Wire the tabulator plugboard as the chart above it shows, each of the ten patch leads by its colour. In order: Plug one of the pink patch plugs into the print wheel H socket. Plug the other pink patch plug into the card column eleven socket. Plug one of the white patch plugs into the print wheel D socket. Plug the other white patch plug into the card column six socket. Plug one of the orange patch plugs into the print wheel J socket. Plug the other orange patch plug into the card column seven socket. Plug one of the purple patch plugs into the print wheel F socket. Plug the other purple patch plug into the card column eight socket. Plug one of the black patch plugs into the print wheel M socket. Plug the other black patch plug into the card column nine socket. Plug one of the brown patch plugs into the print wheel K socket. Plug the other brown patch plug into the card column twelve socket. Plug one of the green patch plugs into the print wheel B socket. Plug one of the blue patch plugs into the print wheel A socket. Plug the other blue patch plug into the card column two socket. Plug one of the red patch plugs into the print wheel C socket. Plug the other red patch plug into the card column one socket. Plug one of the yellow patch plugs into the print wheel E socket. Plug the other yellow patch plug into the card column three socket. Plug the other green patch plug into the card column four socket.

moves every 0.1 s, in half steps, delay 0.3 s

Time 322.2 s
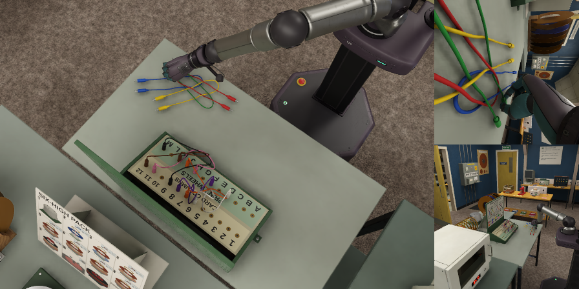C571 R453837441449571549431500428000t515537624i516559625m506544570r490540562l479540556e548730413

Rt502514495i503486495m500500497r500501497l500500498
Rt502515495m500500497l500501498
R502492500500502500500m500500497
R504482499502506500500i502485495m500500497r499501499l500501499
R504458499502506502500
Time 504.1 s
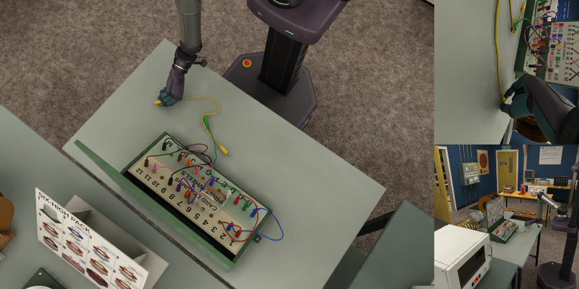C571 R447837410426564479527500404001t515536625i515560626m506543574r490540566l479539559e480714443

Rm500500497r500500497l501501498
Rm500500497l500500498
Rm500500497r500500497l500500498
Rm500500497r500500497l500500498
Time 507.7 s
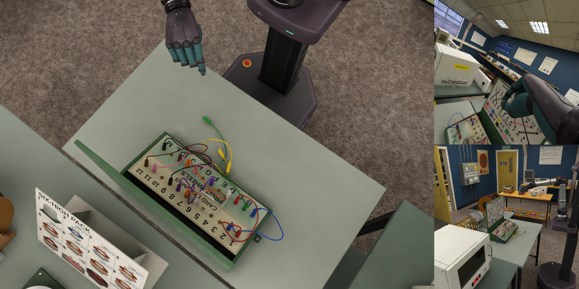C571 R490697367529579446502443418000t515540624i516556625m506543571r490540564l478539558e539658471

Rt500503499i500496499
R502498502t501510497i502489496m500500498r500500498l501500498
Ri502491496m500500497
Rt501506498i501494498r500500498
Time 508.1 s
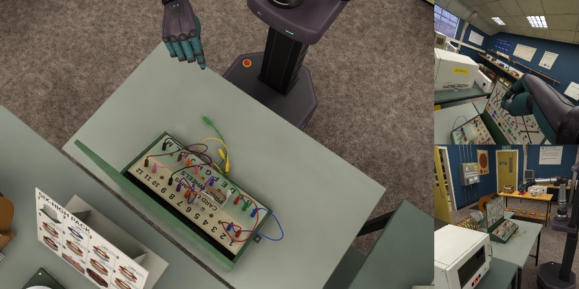C571 R490695367531578446499444417000t515541624i516553626m506543574r490540566l478539560e539658471

Rt500497500i499503500m500500501r501500500
Rt500488500i498511500r500500502l500500501
Rt500487500i498512500m500500503l500500502
Rt500490500
Ri499504500
hold
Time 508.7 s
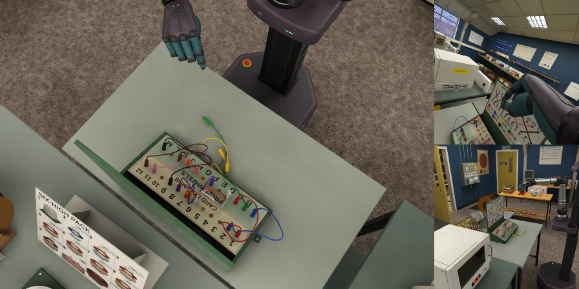C571 R491695367531578446499444417000t515536624i516558625m506543573r490540565l479539559e539658471

hold
hold
R502510502498500502500t500502500i500499500
R504526501495500505500t500507499i501494499m500500498r500500499l500500499
R510554497490500513500t500503499i500497499m500500499r500500499
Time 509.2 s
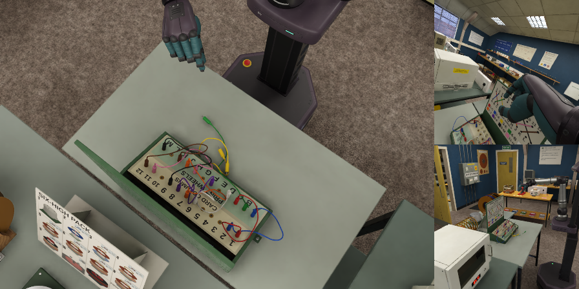C571 R491695367531578446499444417010t515529624i515564625m506543575r490540566l479539560e539658471

R515582494485502520500t500508498i501492498m500500498r500500498l500500498
R522612489480500530500t500498501i500503501m500500501r500500501l501500501
R524634487475500539500t500497501
R526650485476498545500i499505501
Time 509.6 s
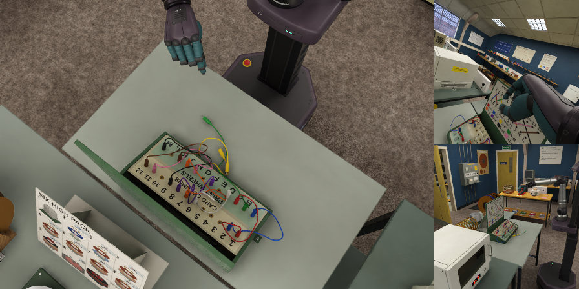C571 R491702366527577443502440420002t515534623i516559624m506543573r490540565l478539559e539658471

R526658483477496549500
R526660483481492552500
R527662481485488552500
R527662481491482555500
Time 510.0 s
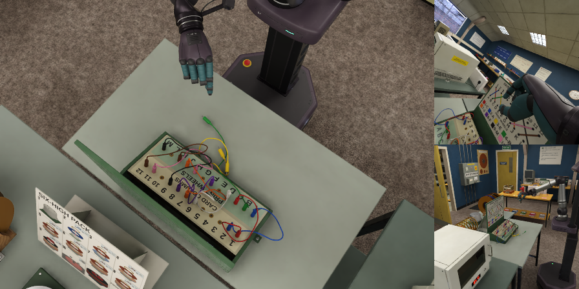C571 R495725363510573433518432429007t515531624i515562625m506544575r490540566l479539560e534660468

R527660481495476556500
R525660481498470556500
R525658481503464555500e411572427
R523658481505460555500
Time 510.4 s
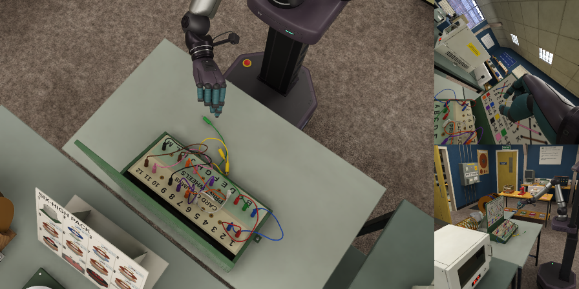C571 R498752359495569428544437436007t515531624i515562625m506544575r490540566l479539560e519666459

R522656483507456553500
R521654483507452553500
R521654483507448551500
R519654482507448549500
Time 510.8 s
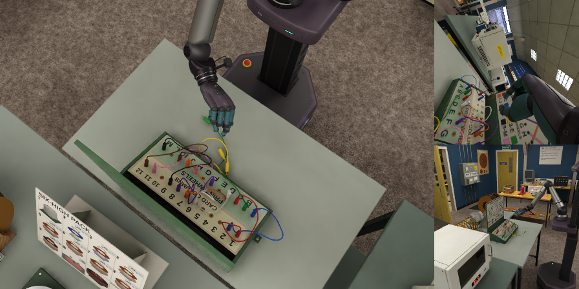C571 R502778355489568428573456448007t515531624i515562625m506544575r490540566l479539560e506678447

R518654484508448547500
R516650484506452543500
R514646486505458537500
R512628489503470525500
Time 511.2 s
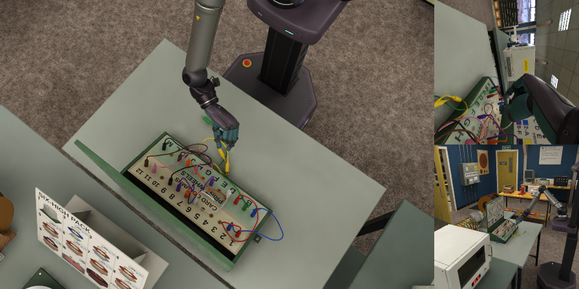C571 R505804352491568427594482472007t515531624i515562625m506544575r490540566l479539560e499693432

R511606493502482514500e484586457
R506576499
R504550501
R502526500
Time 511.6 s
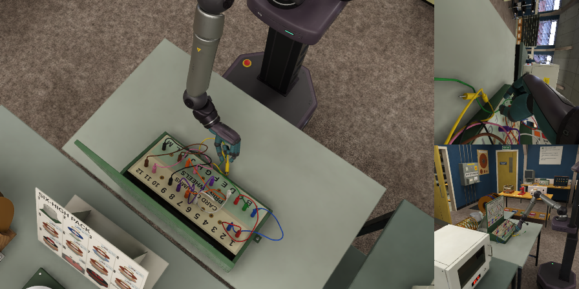C571 R507826349494569427600499491007t515531624i515562625m506544575r490540566l479539560e497709421

hold
hold
hold
R500498502
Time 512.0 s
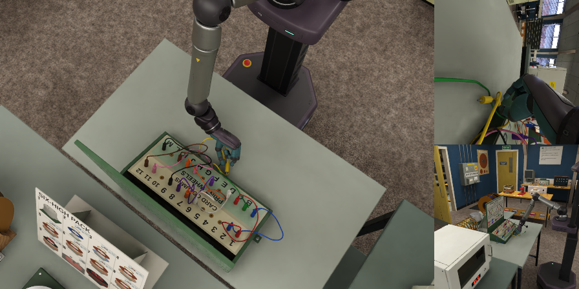C571 R508833349494569428600500492007t515531624i515562625m506544575r490540566l479539560e496714420

hold
hold
hold
R498498502
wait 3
R502508502506500501500
R502518500510500499500
R502522500510500499500
